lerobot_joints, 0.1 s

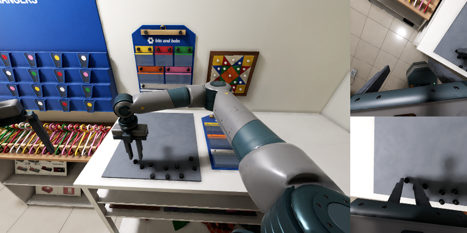R joints 91 36 -92 107 -90 89 108, 583 -155 848, 0 0 -100, -60 -80 0, 32. L joints 108 33 -90 96 106 -98 65, 608 157 1018, 0 0 -100, 0 -100 0, 128. Torso joints 597. Base. Head -35 33. Camera 129 -51 1343, 68 -48 -55, -57 -82 0
{"right_j1.pos": 90.8, "right_j2.pos": 35.7, "right_j3.pos": -91.7, "right_j4.pos": 106.7, "right_j5.pos": -89.9, "right_j6.pos": 88.5, "right_j7.pos": 108.0, "right_grip.pos": 25, "left_j1.pos": 107.5, "left_j2.pos": 32.6, "left_j3.pos": -90.2, "left_j4.pos": 96.1, "left_j5.pos": 105.6, "left_j6.pos": -97.5, "left_j7.pos": 64.5, "left_grip.pos": 100, "t1.pos": 597.4, "forward.pos": 0.0, "left.pos": 0.0, "turn_left.pos": 0.0, "pan.pos": -35.0, "tilt.pos": 32.9}

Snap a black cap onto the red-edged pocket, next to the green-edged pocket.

{"right_j1.pos": 90.2, "right_j2.pos": 35.3, "right_j3.pos": -92.0, "right_j4.pos": 106.4, "right_j5.pos": -90.5, "right_j6.pos": 88.1, "right_j7.pos": 108.1, "right_grip.pos": 25, "left_j1.pos": 107.5, "left_j2.pos": 32.6, "left_j3.pos": -90.2, "left_j4.pos": 96.0, "left_j5.pos": 105.6, "left_j6.pos": -97.5, "left_j7.pos": 64.5, "left_grip.pos": 100, "t1.pos": 597.4, "forward.pos": -0.1, "left.pos": 0.0, "turn_left.pos": 0.0, "pan.pos": -34.9, "tilt.pos": 33.0}
